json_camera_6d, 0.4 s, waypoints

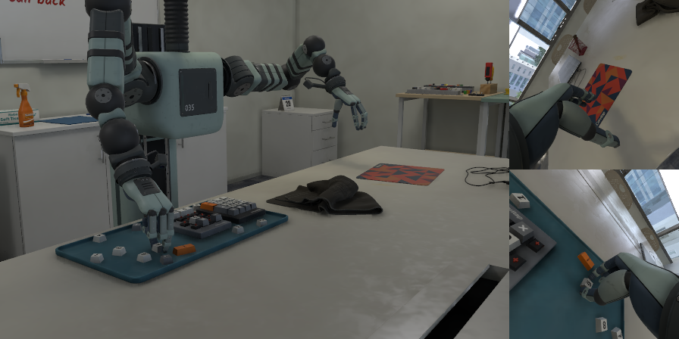R -165 128 940, 1 98 21, 67 15 -73, 9, tips 13 24 104, 12 55 106, 5 36 62, -8 34 55. L 278 -134 1636, 1 98 20, -73 -13 67, 77, tips 12 6 104, 17 -82 106, 4 -85 105, -11 -85 102. Base. Camera 334, -1 -98 -20
{"right": {"position": [-0.165, 0.128, 0.940], "rotation": [0.745, -0.144, 0.651, 0.667, 0.147, -0.730], "gripper": 0.009, "thumb": [0.013, 0.024, 0.104], "index": [0.012, 0.055, 0.106], "middle": [0.005, 0.036, 0.062], "ring": [-0.008, 0.034, 0.055]}, "left": {"position": [0.278, -0.134, 1.636], "rotation": [-0.682, 0.152, -0.716, -0.731, -0.129, 0.670], "gripper": 0.077, "thumb": [0.012, 0.006, 0.104], "index": [0.017, -0.082, 0.106], "middle": [0.004, -0.085, 0.105], "ring": [-0.011, -0.085, 0.102]}, "base": [0.000, 0.000, 0.000]}

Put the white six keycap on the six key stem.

{"right": {"position": [-0.166, 0.129, 0.940], "rotation": [0.745, -0.144, 0.651, 0.667, 0.150, -0.730], "gripper": 0.002, "thumb": [0.013, 0.027, 0.104], "index": [0.014, 0.047, 0.105], "middle": [0.005, 0.037, 0.062], "ring": [-0.008, 0.034, 0.055]}, "left": {"position": [0.277, -0.134, 1.635], "rotation": [-0.682, 0.152, -0.715, -0.731, -0.129, 0.670], "gripper": 0.077, "thumb": [0.012, 0.006, 0.104], "index": [0.018, -0.085, 0.105], "middle": [0.004, -0.085, 0.105], "ring": [-0.011, -0.084, 0.102]}, "base": [0.000, 0.000, 0.000]}
